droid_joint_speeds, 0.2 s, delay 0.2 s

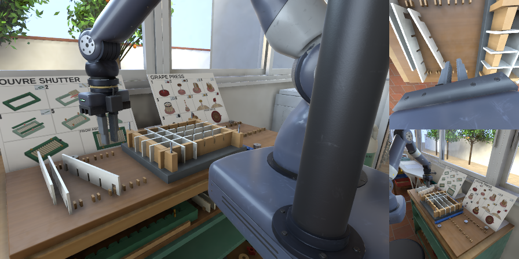R joints -45 44 86 0 50 16, 392 334 127, 1 0 -100, 50 -87 1, 15. Torso joints 513. Base. Camera -182 360 317, 87 -40 -29, -42 -91 2

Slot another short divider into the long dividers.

[-0.08, 0.22, -0.06, 0.00, -0.16, 0.02, 0.86, 0.000, 0.000, 0.000, 0.00]
